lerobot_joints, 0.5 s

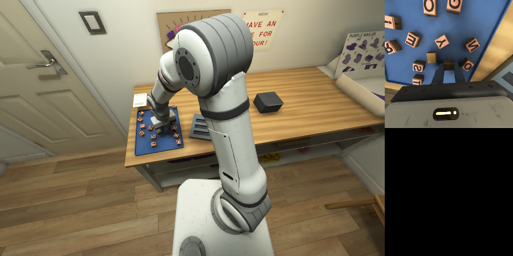R joints -41 24 117 0 39 9, 407 305 31, 1 0 -100, 54 -84 0, 23. Torso joints 397. Camera -3 153 620, 59 2 -80, 3 -100 0
{"j1.pos": -41.4, "j2.pos": 24.1, "j3.pos": 116.7, "j4.pos": -0.4, "j5.pos": 39.0, "j6.pos": 9.0, "grip.pos": 21, "t1.pos": 397.3}

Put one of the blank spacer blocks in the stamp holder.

{"j1.pos": -41.0, "j2.pos": 21.2, "j3.pos": 115.7, "j4.pos": -0.4, "j5.pos": 43.0, "j6.pos": 7.5, "grip.pos": 0, "t1.pos": 397.4}
